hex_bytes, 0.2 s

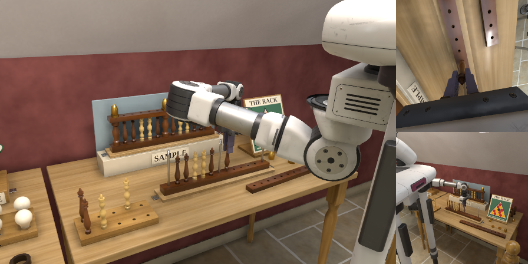R 127 504 1128, 0 100 0, 49 0 -87, 16. Base. Camera 635, 1 36 93, 100 -3 0

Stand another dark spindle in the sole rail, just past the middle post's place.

7FE80585A800800800FFF800800800
